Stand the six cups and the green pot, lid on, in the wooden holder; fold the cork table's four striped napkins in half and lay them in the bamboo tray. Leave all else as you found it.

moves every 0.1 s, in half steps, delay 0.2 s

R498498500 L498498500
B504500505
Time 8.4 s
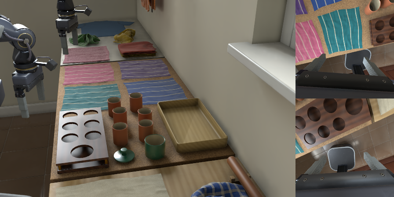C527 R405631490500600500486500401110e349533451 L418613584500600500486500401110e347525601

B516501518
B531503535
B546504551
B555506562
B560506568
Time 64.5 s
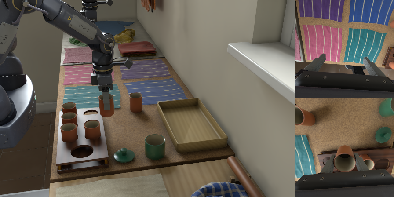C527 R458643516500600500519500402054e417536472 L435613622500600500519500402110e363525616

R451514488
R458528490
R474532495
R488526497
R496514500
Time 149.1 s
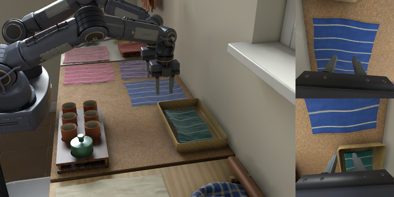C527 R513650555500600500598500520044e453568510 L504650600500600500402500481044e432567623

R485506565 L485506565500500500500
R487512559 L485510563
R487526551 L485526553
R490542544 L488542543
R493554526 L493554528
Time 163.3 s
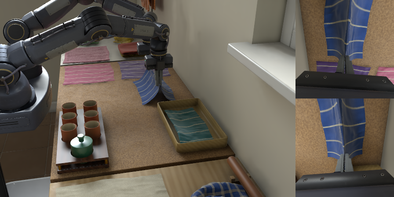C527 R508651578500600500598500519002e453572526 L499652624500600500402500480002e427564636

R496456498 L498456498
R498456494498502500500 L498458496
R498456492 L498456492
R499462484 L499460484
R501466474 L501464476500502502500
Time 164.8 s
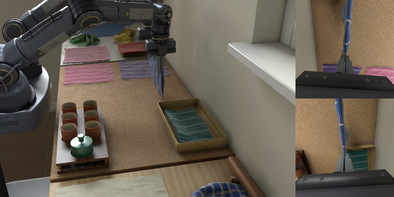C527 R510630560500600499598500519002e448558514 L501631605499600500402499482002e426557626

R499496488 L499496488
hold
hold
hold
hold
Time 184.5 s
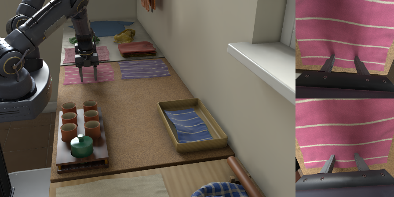C527 R424670634500600499598500519056e428560576 L415670679500600500402500481056e383540679

R496508500
L498506498
R496506500 L498504498
hold
R496504500
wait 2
R496504500502500500495 L498504498500500500495
hold
R496506500
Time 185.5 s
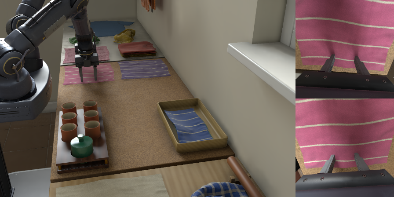C527 R424670634500600499598500519056e428560576 L415670679500600500402500481056e383540679

hold
hold
hold
R498506500500500500496 L498504498500500500495
hold
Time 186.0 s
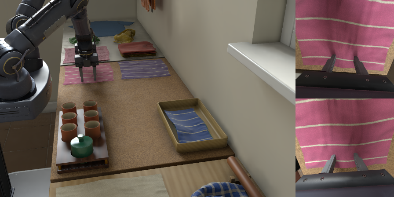C527 R423670634500600500598500519051e428560576 L415670679500600500402500481052e383540679

R498504498
hold
R498506498500500500495 L498504498500500500495
hold
hold
hold
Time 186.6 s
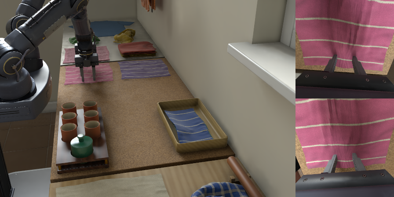C527 R423670634500600500598500519044e428560576 L415670679500600500402500481043e383540679

R498506498500500500495 L498504498500500500496
hold
hold
hold
R498506498500500500495 L498506498500500500494
hold
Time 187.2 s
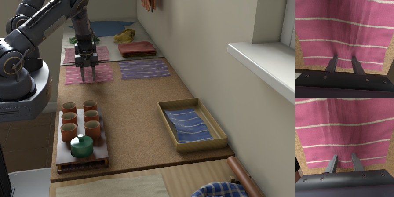C527 R423670635500600500598500519039e428560576 L415670679500600500402500481040e383540679

L498504498
hold
R498506498500500500496 L498504498498500500496
hold
hold
hold
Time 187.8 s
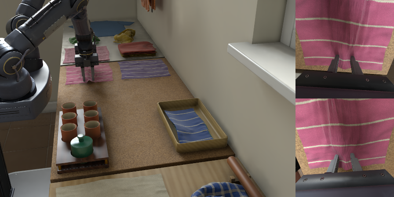C527 R423670635500600500598500519032e428560576 L415670679500600500402500481032e383540679

R498506496500500500494 L498504498500500500495
hold
L498506498
hold
R498508496500500500496 L498504498500500500495
hold
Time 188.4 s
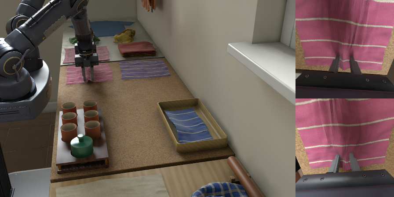C527 R423670635500600500598500518027e428560576 L415670679500600500402500481028e383540679

R498506496
hold
R498506496500500500495 L498504498500500500495
hold
hold
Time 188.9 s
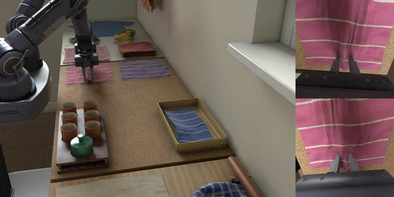C527 R423670635500600500598500518020e428560576 L415670679500600500402500481019e383540679

hold
R500506496500500500495 L498506498500500500495
hold
L498504498
hold
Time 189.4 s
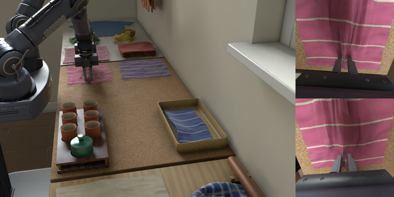C527 R423670635500600500598500518015e428560576 L415670679500600500402500481015e383540679

R498508496498500500496 L498504498500500500496
hold
R498506496
hold
R498506496500500500496 L498504498500500500496
hold
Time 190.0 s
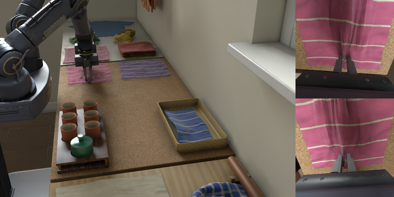C527 R423670635500600500598500518012e428560576 L415670679500600500402500481012e383540679

hold
hold
R498508496500500500497 L498504498500500500497
hold
R498506496500500500504 L498506498500500500505
hold
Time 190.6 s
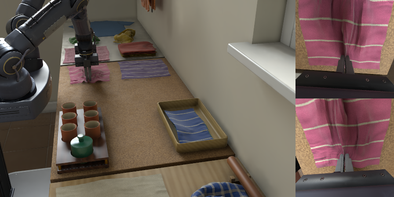C527 R423670635500600500598500519002e428560576 L415670679500600500402500481002e383540679

R498506496500500500495 L498504498500500500495
hold
hold
hold
hold
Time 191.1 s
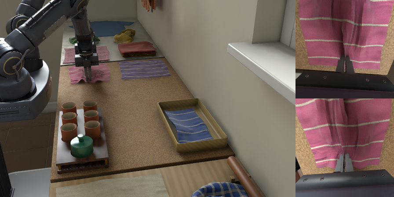C527 R423670635500600500598500519003e428560576 L415670679500600500402500481002e383540679

R498508496
hold
R498506496
L498506498
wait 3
R498498496 L498496498
R498486496 L498484498
R498470496 L498468500
R498456496 L498456498500500500500
R498452496 L498452500
